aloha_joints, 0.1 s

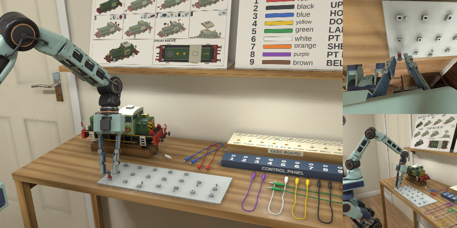R joints 48 35 22 100 -30 66 -27, 361 -291 849, -35 -10 -93, 27 -96 0, 29. Torso joints 274. Base. Camera -535 -928 1376, 87 38 -31, 39 -92 -5
[0.842, 0.618, 0.382, 1.753, -0.519, 1.149, -0.466, 0.21, 0.274, 0.000, 0.000, 0.000]

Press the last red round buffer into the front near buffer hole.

[0.842, 0.620, 0.381, 1.754, -0.521, 1.145, -0.465, 0.21, 0.274, 0.000, 0.000, 0.000]
